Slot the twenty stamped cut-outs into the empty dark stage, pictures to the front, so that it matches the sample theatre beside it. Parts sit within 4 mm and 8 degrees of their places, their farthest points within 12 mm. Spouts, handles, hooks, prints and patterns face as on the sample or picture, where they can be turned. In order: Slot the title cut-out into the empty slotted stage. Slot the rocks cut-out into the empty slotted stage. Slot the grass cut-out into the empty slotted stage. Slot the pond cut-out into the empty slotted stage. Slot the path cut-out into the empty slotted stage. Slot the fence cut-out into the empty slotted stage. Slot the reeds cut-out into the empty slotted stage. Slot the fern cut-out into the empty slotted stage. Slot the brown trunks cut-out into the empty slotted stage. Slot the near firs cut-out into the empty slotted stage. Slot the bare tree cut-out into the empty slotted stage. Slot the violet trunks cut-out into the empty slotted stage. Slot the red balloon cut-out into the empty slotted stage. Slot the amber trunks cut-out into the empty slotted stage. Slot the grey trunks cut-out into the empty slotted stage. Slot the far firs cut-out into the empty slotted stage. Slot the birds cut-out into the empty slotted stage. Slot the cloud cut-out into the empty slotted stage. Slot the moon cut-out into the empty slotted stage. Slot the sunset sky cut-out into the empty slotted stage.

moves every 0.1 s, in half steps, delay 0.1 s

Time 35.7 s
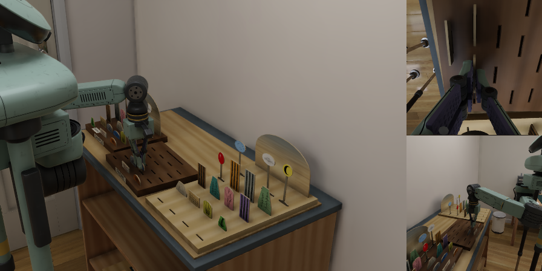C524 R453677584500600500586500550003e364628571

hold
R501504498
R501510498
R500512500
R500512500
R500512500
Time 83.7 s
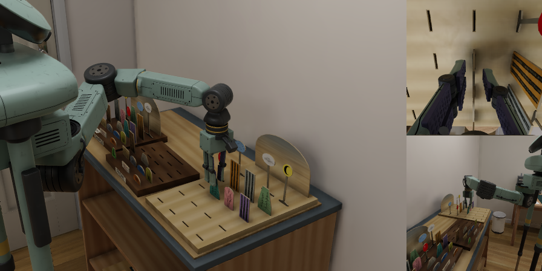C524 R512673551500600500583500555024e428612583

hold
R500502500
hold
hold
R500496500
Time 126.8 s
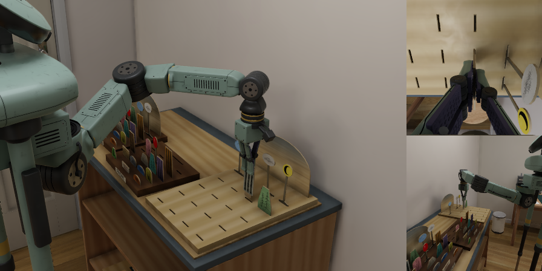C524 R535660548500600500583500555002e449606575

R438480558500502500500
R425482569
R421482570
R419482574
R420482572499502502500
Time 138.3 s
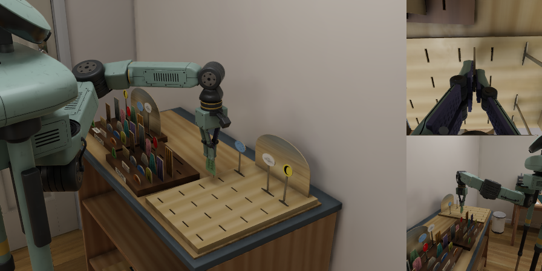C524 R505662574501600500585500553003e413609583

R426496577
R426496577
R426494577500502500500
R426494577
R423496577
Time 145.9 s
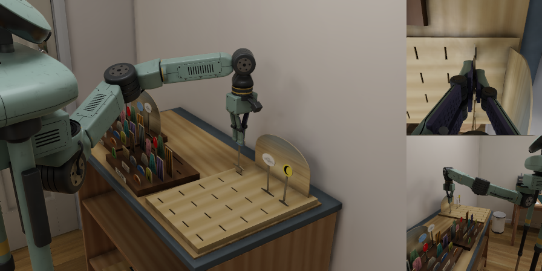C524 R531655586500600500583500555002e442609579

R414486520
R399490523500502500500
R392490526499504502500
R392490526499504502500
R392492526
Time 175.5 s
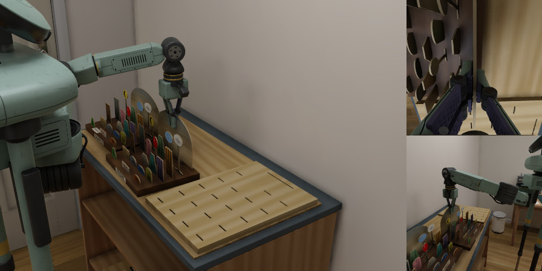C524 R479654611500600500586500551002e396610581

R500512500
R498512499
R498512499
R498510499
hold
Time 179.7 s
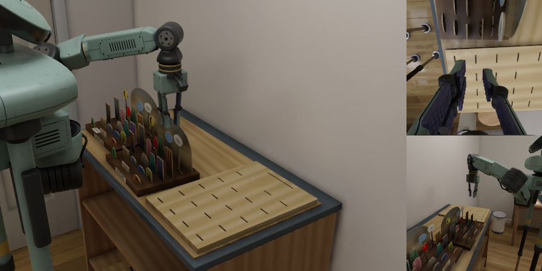C524 R480633565500600500586500551024e393594574

done
